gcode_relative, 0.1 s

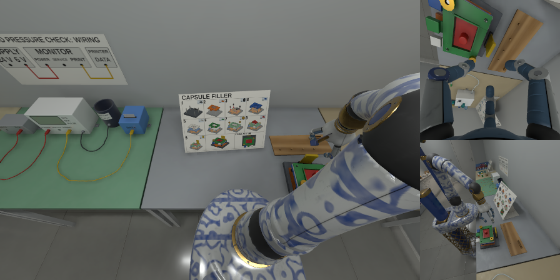R 356 -290 229, 18 -22 -96, 97 -13 21, 62, tips 0 -39 147, 34 20 147, -34 20 147. Base. Head 0 55. Camera 12 151 752, 57 0 -82, 0 -100 0

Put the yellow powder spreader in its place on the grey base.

G91 G1 X-0.3 Y0.4 Z0.4 A0.1 B-0.2 C0.1 S62.4
